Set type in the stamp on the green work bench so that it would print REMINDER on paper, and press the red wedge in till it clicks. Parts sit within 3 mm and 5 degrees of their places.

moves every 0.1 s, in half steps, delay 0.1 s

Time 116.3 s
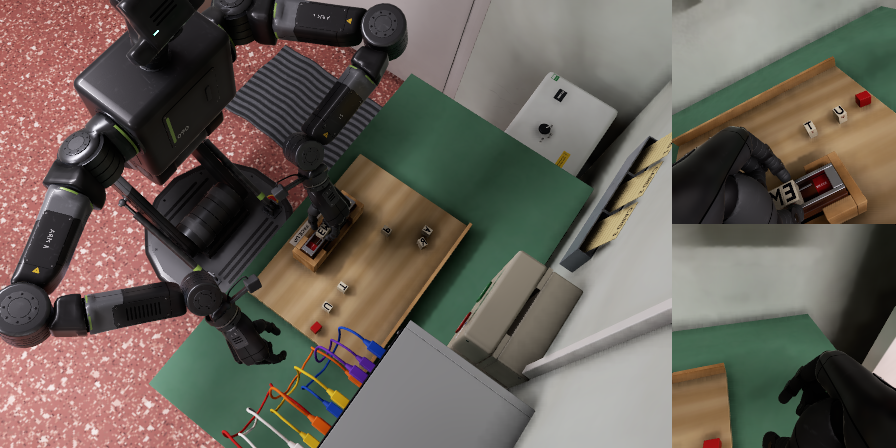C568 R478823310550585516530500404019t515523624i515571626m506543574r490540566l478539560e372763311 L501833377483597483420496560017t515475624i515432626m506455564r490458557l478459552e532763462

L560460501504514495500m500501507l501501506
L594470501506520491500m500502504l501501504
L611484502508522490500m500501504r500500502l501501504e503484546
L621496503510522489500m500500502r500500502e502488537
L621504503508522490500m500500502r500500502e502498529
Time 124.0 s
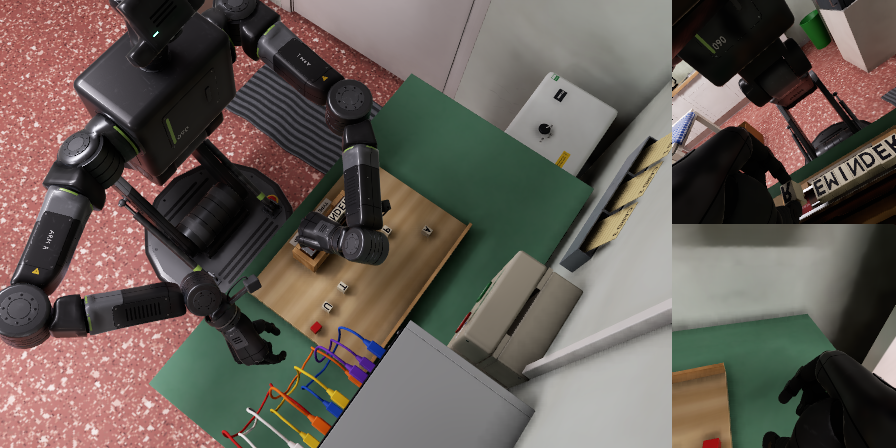C568 R478824310550585516530500404019t515523624i515571626m506543574r490540566l478539560e372763311 L497827371490599508581513442008t515470624i515438625m507455563r490457556l478458551e514778425

L503514508
hold
hold
hold
hold
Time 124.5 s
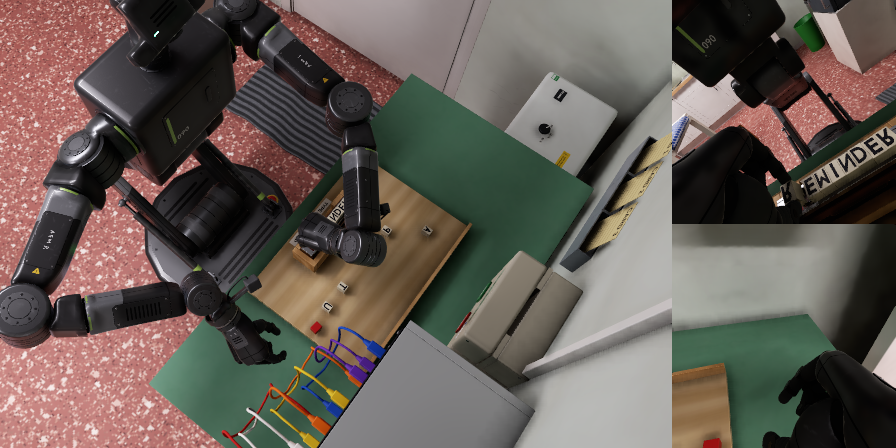C568 R478823310550585516530500404019t515523624i515571626m506543574r490540566l478539560e372763311 L498830372490599508579513440008t515470624i515438625m507455563r490457556l478458551e514779425

L502502506499500503500
L504504509500500504500
L504506509
L503506505
L501504502499500498500
L498502501498500497500
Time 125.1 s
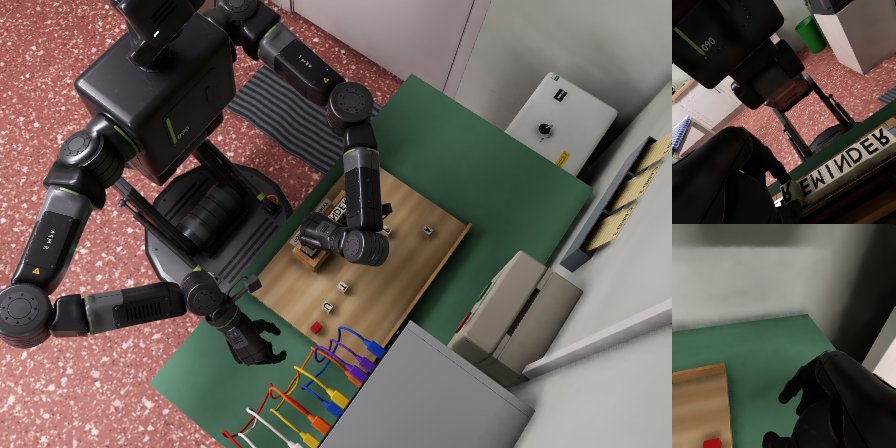C568 R478823310550585516530500404019t515523624i515571626m506543574r490540566l478539560e372763311 L498831373488599508579514440008t515470624i515438625m507455563r490457556l478458551e514781426

L498500504493500493500
L497502507491500489500
L497502507490500488500
L495504508491500489500
L497504507495500492500
